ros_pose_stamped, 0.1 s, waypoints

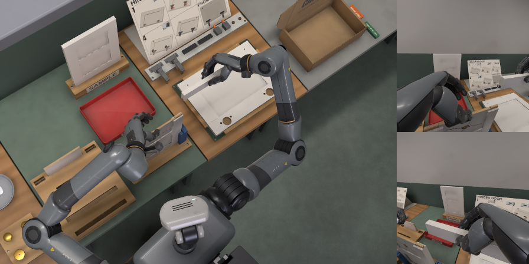R 381 -439 360, 10 61 -78, 99 -12 4, 9, tips 17 33 123, 25 59 124, 6 58 124, -13 57 121. L 395 -195 333, -6 -67 -74, -98 17 -7, 32, tips 17 -23 124, 26 -71 124, 6 -71 125, -15 -71 121. Base. Camera -44 216 1929, 19 -30 -94, -70 -71 8
right_pose: {position: {x: 0.3811, y: -0.4394, z: 0.3601}, orientation: {x: -0.703, y: -0.630, z: -0.259, w: 0.206}}
right_gripper: {position: 0.0085}
right_thumb: {thumb_x: 0.0169, thumb_y: 0.0333, thumb_z: 0.1231}
right_index: {index_x: 0.0246, index_y: 0.0590, index_z: 0.1245}
right_middle: {middle_x: 0.0056, middle_y: 0.0578, middle_z: 0.1245}
right_ring: {ring_x: -0.0135, ring_y: 0.0568, ring_z: 0.1206}
left_pose: {position: {x: 0.3950, y: -0.1951, z: 0.3330}, orientation: {x: 0.592, y: -0.721, z: 0.258, w: 0.252}}
left_gripper: {position: 0.0316}
left_thumb: {thumb_x: 0.0170, thumb_y: -0.0230, thumb_z: 0.1236}
left_index: {index_x: 0.0257, index_y: -0.0710, index_z: 0.1245}
left_middle: {middle_x: 0.0056, middle_y: -0.0712, middle_z: 0.1246}
left_ring: {ring_x: -0.0147, ring_y: -0.0711, ring_z: 0.1211}
base: {forward: 0.0000, left: 0.0000, turn_left: 0.000}

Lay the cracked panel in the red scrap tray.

right_pose: {position: {x: 0.3813, y: -0.4385, z: 0.3606}, orientation: {x: -0.702, y: -0.629, z: -0.261, w: 0.208}}
right_gripper: {position: 0.0000}
right_thumb: {thumb_x: 0.0217, thumb_y: 0.0688, thumb_z: 0.1056}
right_index: {index_x: 0.0225, index_y: 0.0386, index_z: 0.1158}
right_middle: {middle_x: 0.0056, middle_y: 0.0449, middle_z: 0.1185}
right_ring: {ring_x: -0.0135, ring_y: 0.0522, ring_z: 0.1188}
left_pose: {position: {x: 0.3944, y: -0.1981, z: 0.3299}, orientation: {x: 0.593, y: -0.718, z: 0.257, w: 0.259}}
left_gripper: {position: 0.0264}
left_thumb: {thumb_x: 0.0170, thumb_y: -0.0280, thumb_z: 0.1235}
left_index: {index_x: 0.0257, index_y: -0.0670, index_z: 0.1245}
left_middle: {middle_x: 0.0056, middle_y: -0.0662, middle_z: 0.1246}
left_ring: {ring_x: -0.0147, ring_y: -0.0661, ring_z: 0.1211}
base: {forward: 0.0005, left: 0.0000, turn_left: -0.001}
